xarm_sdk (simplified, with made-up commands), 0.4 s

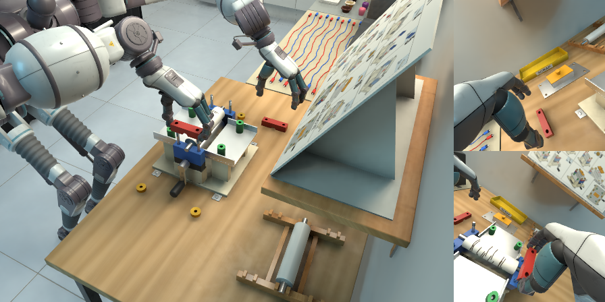R 699 -96 997, 1 0 -100, 100 0 1, 80, tips 21 8 153, 34 108 155, 9 108 154. L 827 236 924, -2 0 -100, -100 1 2, 100, tips 21 2 153, 34 -118 154, 9 -118 154. Base. Camera 1121 -716 1607, -32 65 -68, 89 45 1
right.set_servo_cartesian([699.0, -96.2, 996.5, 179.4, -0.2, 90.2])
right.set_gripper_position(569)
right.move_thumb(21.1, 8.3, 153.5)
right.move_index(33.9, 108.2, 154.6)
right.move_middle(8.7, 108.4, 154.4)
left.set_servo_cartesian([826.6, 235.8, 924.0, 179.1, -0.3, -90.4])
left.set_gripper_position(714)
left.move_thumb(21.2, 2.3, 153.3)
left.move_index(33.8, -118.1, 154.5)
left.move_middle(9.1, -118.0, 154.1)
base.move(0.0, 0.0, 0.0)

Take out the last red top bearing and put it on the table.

right.set_servo_cartesian([699.5, -96.6, 1000.1, 179.5, -0.2, 90.2])
right.set_gripper_position(465)
right.move_thumb(23.1, 42.9, 149.3)
right.move_index(32.7, 90.3, 153.7)
right.move_middle(8.1, 90.6, 152.1)
left.set_servo_cartesian([826.9, 235.8, 924.3, 179.1, -0.3, -90.4])
left.set_gripper_position(713)
left.move_thumb(21.4, 2.3, 153.2)
left.move_index(33.6, -118.2, 154.4)
left.move_middle(9.1, -117.8, 154.1)
base.move(0.2, 0.1, 0.0)
